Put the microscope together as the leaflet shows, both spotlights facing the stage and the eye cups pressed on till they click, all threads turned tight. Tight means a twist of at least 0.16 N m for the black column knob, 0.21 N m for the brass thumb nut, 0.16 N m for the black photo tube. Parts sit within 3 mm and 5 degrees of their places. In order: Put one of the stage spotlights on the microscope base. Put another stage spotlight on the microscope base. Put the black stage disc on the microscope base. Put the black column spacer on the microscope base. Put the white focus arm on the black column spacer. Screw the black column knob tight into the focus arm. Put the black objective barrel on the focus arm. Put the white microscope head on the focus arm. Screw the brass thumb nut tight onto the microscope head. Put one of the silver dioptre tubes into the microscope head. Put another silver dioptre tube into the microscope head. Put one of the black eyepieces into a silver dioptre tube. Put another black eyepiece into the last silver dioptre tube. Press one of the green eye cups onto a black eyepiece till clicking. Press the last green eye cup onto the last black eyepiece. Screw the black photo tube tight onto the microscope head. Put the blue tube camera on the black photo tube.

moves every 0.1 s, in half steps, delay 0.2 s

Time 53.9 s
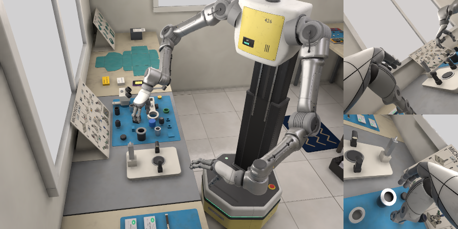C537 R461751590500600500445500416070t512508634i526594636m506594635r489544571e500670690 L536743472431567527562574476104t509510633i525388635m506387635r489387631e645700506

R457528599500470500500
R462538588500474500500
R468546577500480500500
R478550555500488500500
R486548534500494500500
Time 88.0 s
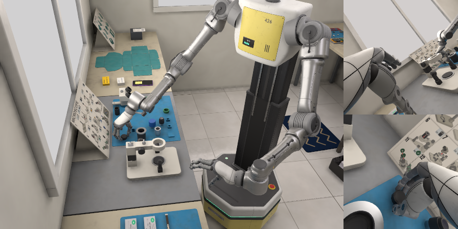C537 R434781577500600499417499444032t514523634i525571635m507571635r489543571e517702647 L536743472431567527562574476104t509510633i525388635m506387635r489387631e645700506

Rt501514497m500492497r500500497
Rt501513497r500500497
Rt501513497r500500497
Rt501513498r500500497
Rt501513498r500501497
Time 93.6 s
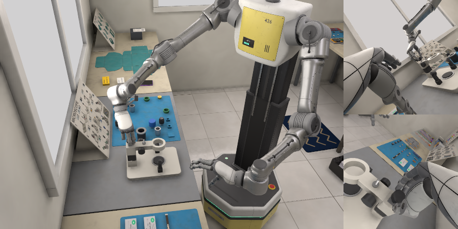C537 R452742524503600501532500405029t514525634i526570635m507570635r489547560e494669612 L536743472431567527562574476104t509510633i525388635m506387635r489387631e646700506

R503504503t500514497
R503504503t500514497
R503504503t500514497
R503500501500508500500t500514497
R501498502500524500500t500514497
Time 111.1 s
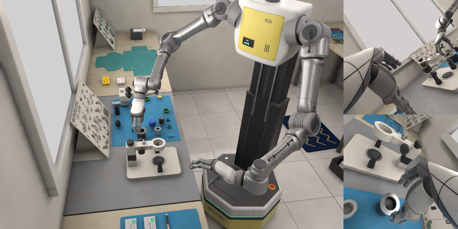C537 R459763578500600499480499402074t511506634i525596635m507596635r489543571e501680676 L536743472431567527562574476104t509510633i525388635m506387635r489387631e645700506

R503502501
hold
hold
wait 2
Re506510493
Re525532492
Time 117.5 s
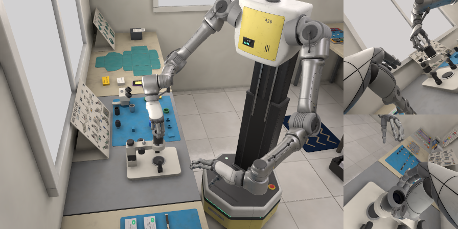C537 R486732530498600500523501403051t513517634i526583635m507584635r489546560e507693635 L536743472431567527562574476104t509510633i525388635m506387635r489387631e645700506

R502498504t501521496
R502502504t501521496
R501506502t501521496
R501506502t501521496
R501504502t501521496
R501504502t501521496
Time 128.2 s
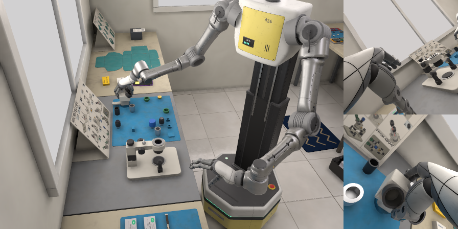C537 R426768665493599514401495485062t512512634i526590635m507590635r489545562e538706682 L536743472431567527562574476104t509510633i525388635m506387635r489387631e645700505

R521424458t503536493r500501499
R534426433t503536492
R543436417t503536492
R547446406t503536492
R547448406t503536492
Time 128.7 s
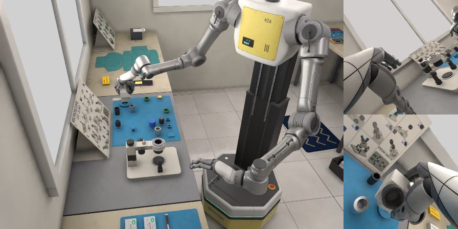C537 R430754654492599514401495485062t512512634i526590636m508590635r489546560e541707683 L536743472431567527562574476104t509510633i525388635m506387635r489387631e645700505

R546452404t503536492
R548456403t503536492
R550458403t503536493
R550458403t503536492
R549460401501500502500t503536492
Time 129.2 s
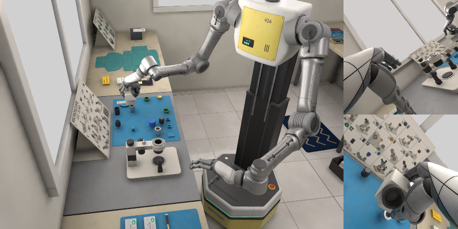C537 R443743626492599514401494485062t512512634i526590636m508590635r489546560e545713668 L536743472431567527562574476104t509510633i525388635m506387635r489387631e645700506

R549462401t503536492
R549464401t503536492
R549466401t503536492e497502436
R549466401t503536492e479496455
R550466403t503536492i497482498e475494456
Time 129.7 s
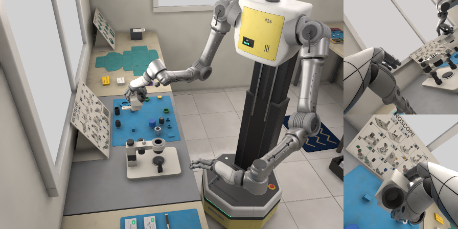C537 R455735600491599515401494486062t512512634i526590636m508590635r489546560e546715651 L536743472431567527562574476104t509510633i525388635m506387635r489387631e645700506

R550468403t503536492e470490456
R549468401t504536493e471488447
R550470403t504536493e466486447
R550472403t504536493e472484440
R550472403498500501500t504536492e470480439
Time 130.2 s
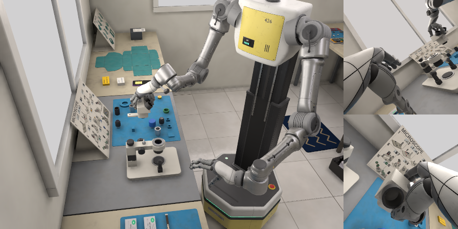C537 R467728573491598515401493486062t512512634i525590636m507590635r489546560e539713639 L536743472431567527562574476104t509510633i525388635m506387635r489387631e645700506

R550474403t504536492e479480431
R549476405t504536492m499482496e494480420
R549476405t504536493e507480414
R546480409t503536493e510478417
R542484419t503536493e511478428
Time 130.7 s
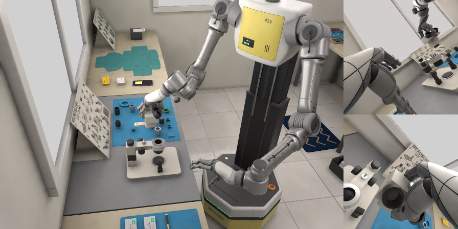C537 R478724549491598515401493486062t512512634i525590636m507590635r489546560e536709625 L536743472431567527562574476104t509510633i525388635m506387635r489387631e645700506

R536492432t503536492
R528500449t503536492
R516510471t503537492
R507514491t503537492
R503510501t503536492
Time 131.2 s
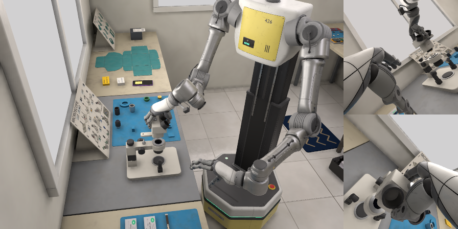C537 R487724530491598515401493486062t512512634i525590636m507590635r489546560e539704608 L536743472431567527562574476104t509510633i525388635m506387635r489387631e646700506

Rt503536492
Rt503536492i499482498
Rt503536492
Rt503536492
Rt503536493
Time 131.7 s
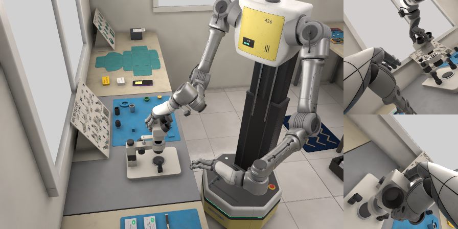C537 R487727529491599514401493486062t512512634i526590636m507590635r489546560e540704607 L536743472431567527562574476104t509510633i525388635m506387635r489387631e646700506

R500492504t503536493
R498492505t503536492
Rt503536492
Rt503536492
Rt503536492
Rt503536492
R503494503t503536492
R503498503t503536492
R503500503t503536493
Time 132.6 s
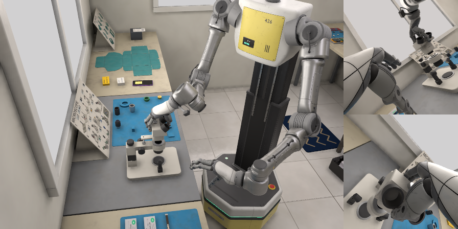C537 R487727530491599514401493486062t512512634i526590636m507590635r489546560e540705607 L536743472431567527562574476104t509510633i525388635m506387635r489387631e646700506

R502500504t503536493
R501498502t503536492
R501498502t503536492
R501498502t503536492
R502500504t503536492
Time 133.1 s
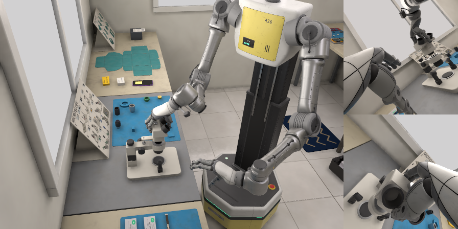C537 R487728530491599515401493486062t512512634i526590636m507590635r489546560e541705608 L536743472431567527562574476104t509510633i525388635m506387635r489387631e646700506

R502500504t503536492
R502502504t503536492
R501502502t503536492
R501502502t503536492
R501502502t503536492
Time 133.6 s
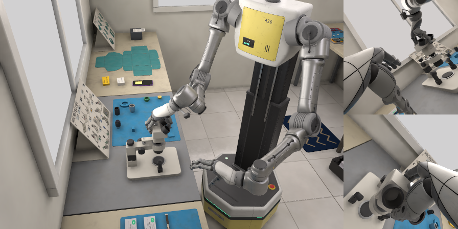C537 R487730530491599514401493486062t512512634i526590636m507590635r489546560e541705608 L536743472431567527562574476104t509510633i525388635m506387635r489387631e646700506

R502504504t503536492
R500504504t503536492
R500504504t503536492
R501502502t503536492
R501500502t503536492
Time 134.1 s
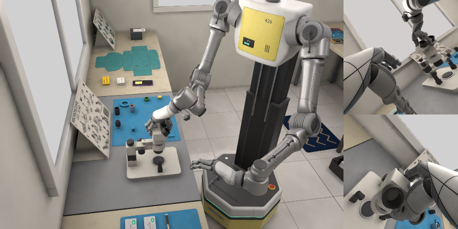C537 R487733530491599514401493486062t512512634i526590636m507590635r489546560e542706609 L536743472431567527562574476104t509510633i525388635m506387635r489387631e646700506

Rt503536492
Rt503536492
Rt503536492
Rt503536492
Rt503536492
R502502504t501519498i499491499m500491498
R502500504t500499500i500499500m500499500
Ri500501500m500501500
hold
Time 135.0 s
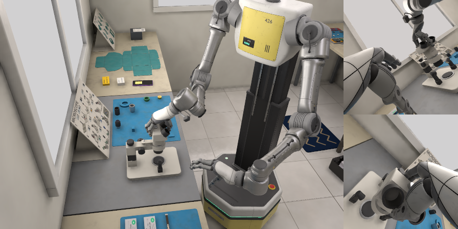C537 R487734530491599514401493486063t512512634i526590636m507590635r489546560e542706609 L536743472430567527562575476104t509510633i525388635m506387635r489387631e645700506

Rt500500499i500501500m500501500
Rt500499500i500501500m500501500
Rt499496500i500505500m500505500
R499498503t499492500i500509500m500509500r500498505
Rt499492500i500510500m500510500r500497507
Rt499492500i500510500m500510500r500497507
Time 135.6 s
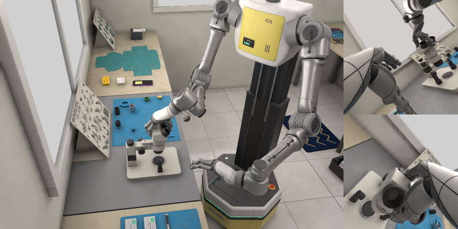C537 R487734529491599514401493486075t511506634i526597636m507597635r489546561e542706609 L536743472430567527562575476104t509510633i525388635m506387635r489387631e645700506

R502486504t499494500r500499506
R502464504i500503500m500503500r500500504
R501440506t500499500i500499500m499499500r500500503e484488487
R500418511e478484485
R500424535500496500500r500500501
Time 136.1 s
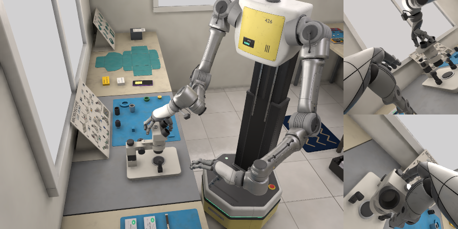C537 R488727530491599514401493486093t510497634i526606636m507606635r489543570e540705608 L536743472430567527562575476104t509510633i525388635m506387635r489387631e645700506

R497454575500490500500
R495486605500480500500
R493502612499470498500
R493510605498464496500e487526623
R494514594498462496500
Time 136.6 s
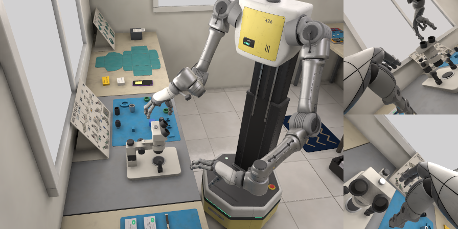C537 R487717549489599512404493472092t510497634i526605636m506605635r489543571e538710625 L536743472430567527562575476104t509510633i525388635m506387635r489387631e645700506

R494516587499462498500
R495518585499462498500
R497518584498462496500
R495518585498462496500
R495520585498462496500
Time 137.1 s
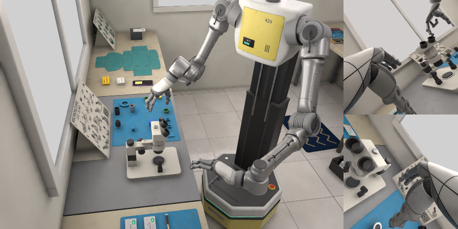C537 R486722571488599506421494440092t510497634i526605636m506605635r489543571e538712658 L536743472431567527562575476104t509510633i525388635m506387635r489387631e645700505

R495522585498462496500
R497522584498462496500
R496522582498462496500
R496524582500460496500
R494524583500460496500
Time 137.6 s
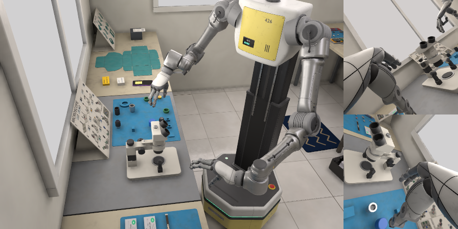C537 R485727591489599502444495417092t510497634i526605636m506605635r489543571e538704686 L536743472431567527562574476104t509510633i525388635m506387635r489387631e645700505

R494524583498462496500
R494526583498462496500
R495528580500462496500
R495528580501462497500
R493528581501462497500
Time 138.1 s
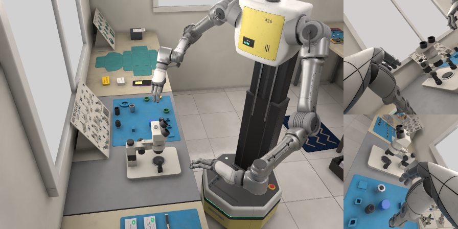C537 R484735615492600498481496402092t510497634i526605636m506605635r489543571e532677717 L536743472431567527562574476104t509510633i525388635m506387635r489387631e645700505

R493528581500462496500
R493528579503462497500
R493530581503464497500
R493530579503462497500e480466498
R494530579503462497500
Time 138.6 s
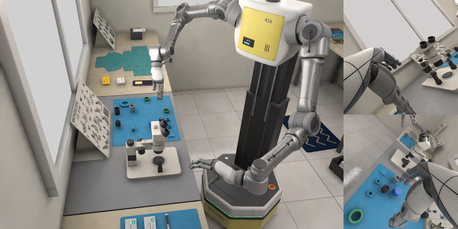C537 R483742633494600497513497401092t510497634i526605636m506605635r489543571e523653725 L536743472431567527562574476104t509510633i525388635m506387635r489387631e645700505

R496532578503462497500
R496534578503460497500
R495536574503460497500
R497538573506460498500
R497540575506462498500
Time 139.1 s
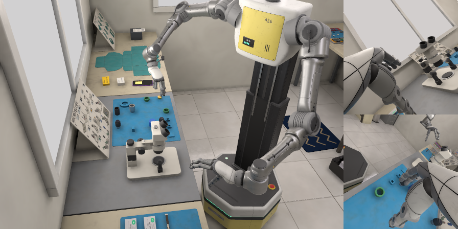C537 R482751654497600496547498412092t510497634i526605636m506605635r489543571e521650725 L536743472431567527562574476104t509510633i525388635m506387635r489387631e645700505

R498544577506462498500
R496550578506464499500
R497556575504470500500
R497556564504480498500
R499556548504488498500
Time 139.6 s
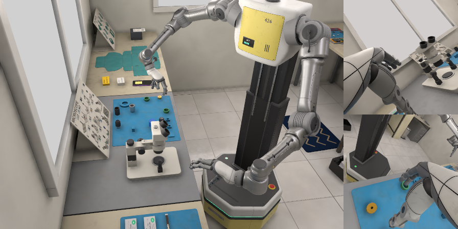C537 R481763674499600498574499433092t510497634i526605636m506605635r489543571e520658721 L536743472431567527562574476104t509510633i525388635m506387635r489387631e645700505

R502548530504494500500
R504538514
R504524505503498501500
R503510501
hold
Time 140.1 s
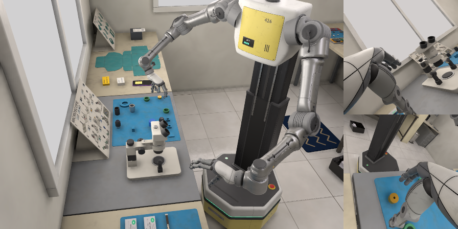C537 R480776683500600499579499439092t510497634i526605636m506605635r489543571e520668715 L536743472431567527562574476104t509510633i525388635m506387635r489387631e645700505

hold
R503498501
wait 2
R504498498
hold
R504498498
hold
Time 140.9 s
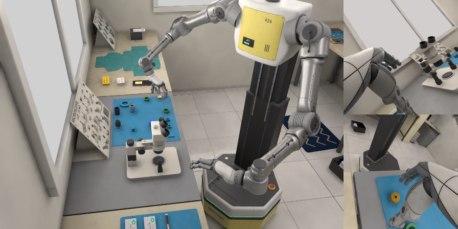C537 R480777684500600500580500440092t510497634i526605636m506605635r489543571e520669714 L536743472431567527562574476104t509510633i525388635m506387635r489387631e645700505

hold
Rt500502500i500499500m500499500
R503500501t501505500i500496500m500495500
hold
R502500499t501505500i500496500m501495500
R502500499t501505500i500496500m501495500
Rt501505500i500496500m500495500
R502500499t501505500i500496500m500495500
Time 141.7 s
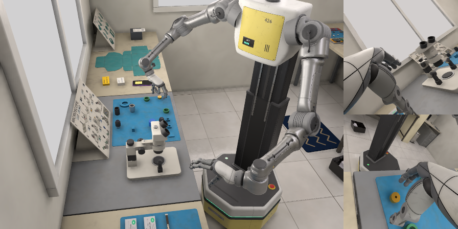C537 R480777683500600500580500440079t511504634i526600636m507598635r489543571e520669714 L536743472431567527562574476104t509510633i525388635m506387635r489387631e645700505

R502500499t501505500i500496500m500495500
R503500501t501505500i500496500m500495500
R503500501t501505500i500496500m500495500
Rt501505500i500496500m500495500
R502502499t501505500i500496500m500495500
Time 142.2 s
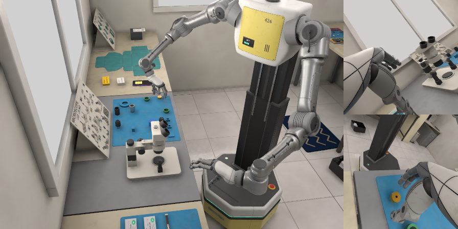C537 R480778684500600500580500440064t512511634i526593636m507591636r489543571e520670713 L536743472431567527562574476104t509510633i525388635m506387635r489387631e645700505

R504508500i500496500m500495500
R507514501t501504501i500496500m500495500
R507516501i500495500m500495500
R504512500t501504500i500495500m500495500
R503506501502498499500t501504500i500495500m500495500
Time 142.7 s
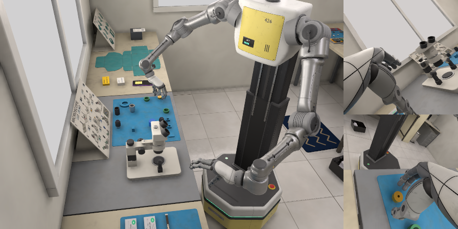C537 R481781684500600500580500440051t513517634i526587636m507583636r489543571e520672712 L536743472431567527562574476104t509510633i525388635m506387635r489387631e645700505

Rt501504500i500495500m500495500
R502498499500500500500t501504500i500494500m500495500
Rt501504500i500494500m500495500
Rt501504500i500494500m500494500
Rt501504500i500494500m500494500
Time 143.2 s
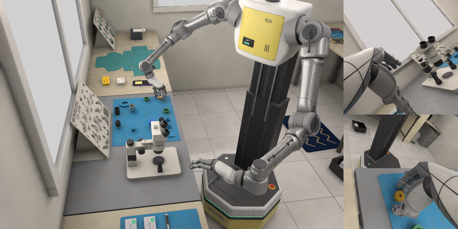C537 R481782684501600500580500440039t514523634i526579636m507576636r489543571e520673711 L536743472431567527562574476104t509510633i525388635m506387635r489387631e645700505

Rt501504500i500494500m500494500
Rt501505500i500494500m500494500
Rt501505500i500494500m500494500
Rt501505500i500494500m500499500
Rt500499500i500494500m500500499
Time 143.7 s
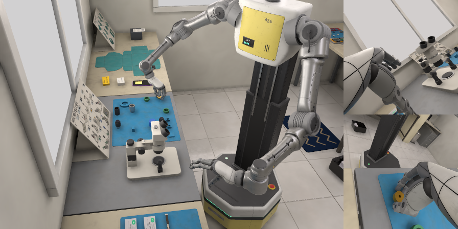C537 R481782684501600500580500440023t515529634i526569636m507567636r489543571e520673711 L536743472431567527562574476104t509510633i525388635m506387635r489387631e645700505

R503498501t500503499i500498499m500497498
Rt501508498i499497498m500493498r500500499
Rt501514497i499496498m500492498r500500497
Rt501513497m500494498
Rt501512497m499494498r500500497
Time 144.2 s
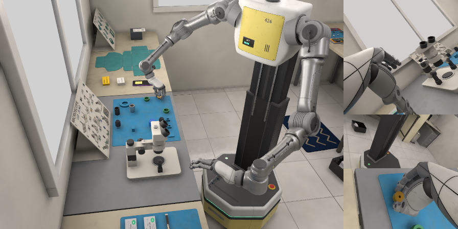C537 R481782684501600500580500440021t515529634i526566635m507566636r489543570e520673711 L536743472431567527562574476104t509510633i525388635m506387635r489387631e645700505

R502494499t501512497i499495499r500500497
R502480499t501512497m499493497r500500497e495482509
R502462495t501512497i499494498r500500497e494468518
R502442484t501513497m500492497r500501497e496456526
R500424470498502501500t501513497r500501497
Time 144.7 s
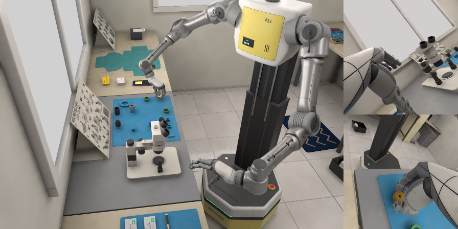C537 R481778683500600500580500440020t515530634i526566636m506566636r489543565e519670713 L536743472431567527562574476104t509510633i525388635m506387635r489387631e645700505

R499414452498504501500t501515496i499494498m500492497r500501497
R499412437500506500500t501515496r500501498
R498416425500506500500t501515496r500501498
R498420418497508499500t501515496r500502499
R496424415497510499500t501515496
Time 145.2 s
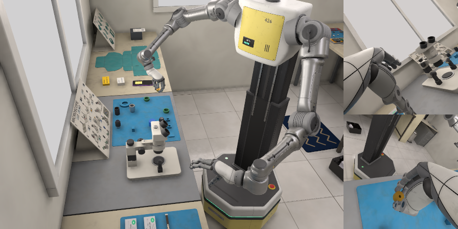C537 R480759672499600501578501438020t515530634i526566635m507566636r489545561e518658719 L536743472431567527562574476104t509510633i525388635m506387635r489387631e645700505

R497428412497510499500t501515496
R498432409497508499500t501515496e470480480
R497434408498508501500t501515496i498493498
R497438406500510500500t501515496
R496442404500510500500t501515496
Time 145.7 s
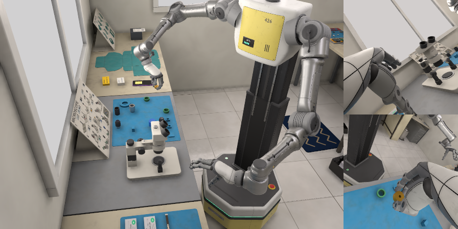C537 R478738646499600500572501431020t515530634i526566635m507566636r489547561e510648717 L536743472431567527562574476104t509510633i525388635m506387635r489387631e645699505

R497444401498508501500t501515496
R497446401498508501500t501515496
R499448400497510499500t501515496
R498450399497510499500t501515496
R497454397498508501500t500515496
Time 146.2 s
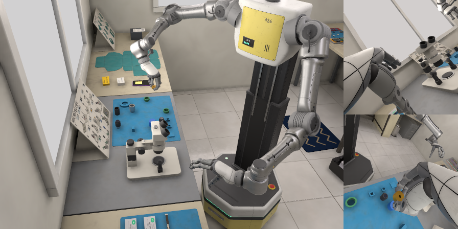C537 R476724619499600500566501425020t515530634i525566635m507566636r489547561e502650707 L536743472431567527562574476104t509510633i525388635m506387635r489387631e645700505

R496456395499508503500t500515496
R496458395498508501500t500515496
R496462395498510501500t500515496
R496466395498510501500t500515496
R497470392498508501500t500515496
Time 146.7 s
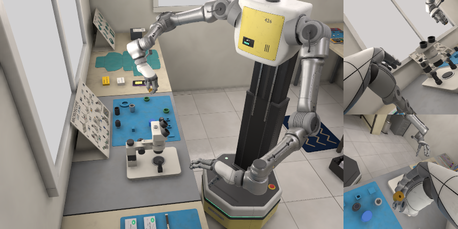C537 R474714594500600500561501421020t515530634i525566635m507566636r489547561e494656692 L536743472431567527562574476104t509510633i525388635m506387635r489387631e645700506

R497474392499508503500t500515496
R497480390497510503500t500515496
R497488390497510503500t500515496
R497496390498508501500t500515496
R497508390498508501500t500515496
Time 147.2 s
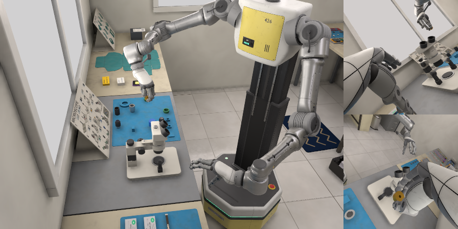C537 R472708564499600500554501416020t515530634i525566635m507566636r489547561e487662669 L536743472431567527562574476104t509510633i525388635m506387635r489387631e645700506

R496520393499510503500t500515496
R495540402499508503500t500515496
R496558415497508503500t499515496
R497572436497506503500t499515496
R497580458t499515496
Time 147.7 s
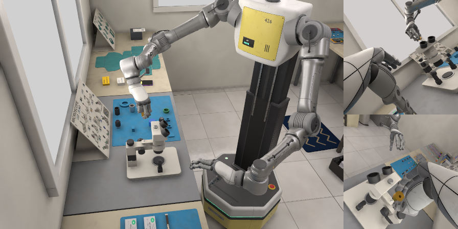C537 R470716534499600501547501411020t515530634i525566635m507566636r489547561e487668636 L536743472431567527562574476104t509510633i525388635m506387635r489387631e645700506

R499576478499502503500t499515496
R499564494t499515496
R499550503t499515496
R501534502t499515496
R501516502t499515496i499494498
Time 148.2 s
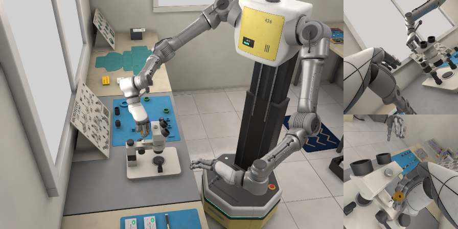C537 R469733527499600501545501411020t515530634i525566635m507566636r489547561e492673627 L536743472431567527562574476104t509510633i525388635m506387635r489387631e646700506

R502504504t499515496
Rt499515496
Rt499515496
Rt499515496
Rt499515496
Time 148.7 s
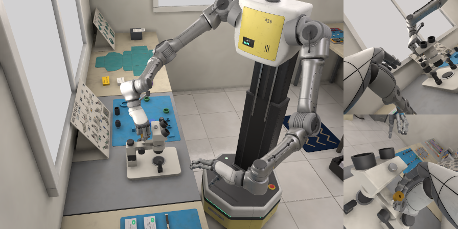C537 R469737527498600500545501411020t515530634i525566635m507566636r489547561e493675627 L536743472431567527562574476104t509510633i525388635m506387635r489387631e646700506

R503500501496500502500t499515496
R504504500495500504500t498515496
R505506502496500506500t498515496
R503506503t498515496
R503504503t498515496
R503502501t498515496
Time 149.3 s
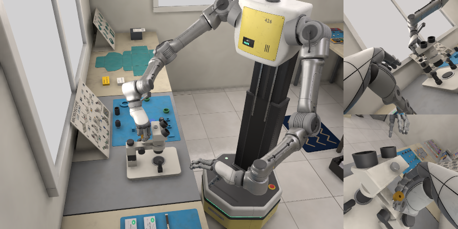C537 R469738527495600498545500411020t515530634i525566635m507566636r489547561e494676628 L536743472431567527562574476104t509510633i525388635m506387635r489387631e645700506

R503504501t498515496
R503504501t498515496
R501504502t498515496
R501506502t498515496
R503506501t498515496
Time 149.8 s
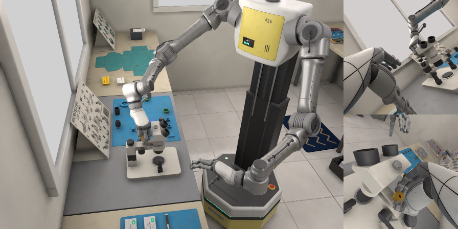C537 R469740527495600498545500411020t515530634i525566635m507566636r489547561e494677628 L536743472431567527562574476104t509510633i525388635m506387635r489387631e645700506

R503504501t498515496
R503502501498506501500t498515496
R503498501498518501500t498515496
R501498502500526500500t498515496
R501498502500528500500t498515496
